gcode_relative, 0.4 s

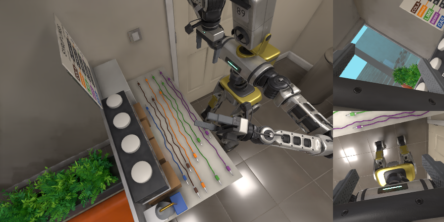R 278 -23 1343, 0 0 -100, 0 -100 0, 110. L 487 252 1352, 74 -59 31, 9 -37 -92, 110. Base. Camera 660 432 1821, -16 -50 -85, -88 47 -12

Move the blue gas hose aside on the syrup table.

T2 G91 G1 X27.1 Y-40.7 Z-77.3 A-27.3 B36.2 C-7.3 S110.0
